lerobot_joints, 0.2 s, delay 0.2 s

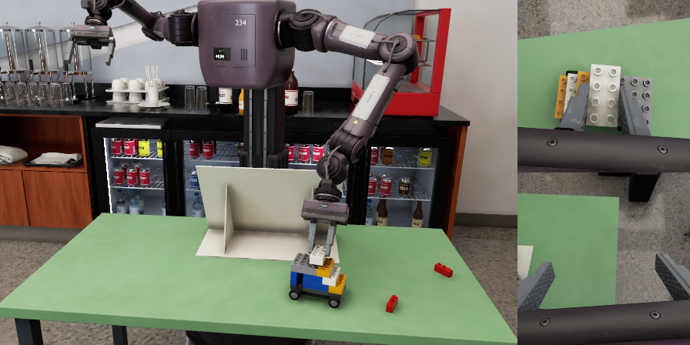R joints 90 128 -61 136 -66 28 -95, 345 -394 546, 60 28 -75, 46 -89 4, 110. L joints 53 76 -107 98 -3 -25 -79, 449 416 123, 56 7 -83, 12 -99 0, 30. Torso joints 859. Base. Camera 1428 721 633, -86 -42 -29, -44 90 1
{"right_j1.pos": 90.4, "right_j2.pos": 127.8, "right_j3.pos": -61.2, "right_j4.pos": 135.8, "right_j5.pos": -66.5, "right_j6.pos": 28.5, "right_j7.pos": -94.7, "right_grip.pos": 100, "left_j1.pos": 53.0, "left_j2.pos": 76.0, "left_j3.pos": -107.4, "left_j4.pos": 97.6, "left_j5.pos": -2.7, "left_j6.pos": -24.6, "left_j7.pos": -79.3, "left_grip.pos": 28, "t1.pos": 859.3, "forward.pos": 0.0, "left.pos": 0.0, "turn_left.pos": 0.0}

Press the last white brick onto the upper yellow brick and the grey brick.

{"right_j1.pos": 90.3, "right_j2.pos": 127.8, "right_j3.pos": -61.2, "right_j4.pos": 135.8, "right_j5.pos": -66.4, "right_j6.pos": 28.4, "right_j7.pos": -94.7, "right_grip.pos": 100, "left_j1.pos": 52.3, "left_j2.pos": 75.7, "left_j3.pos": -107.7, "left_j4.pos": 96.7, "left_j5.pos": -1.7, "left_j6.pos": -23.8, "left_j7.pos": -80.0, "left_grip.pos": 18, "t1.pos": 859.3, "forward.pos": 0.0, "left.pos": 0.0, "turn_left.pos": 0.0}
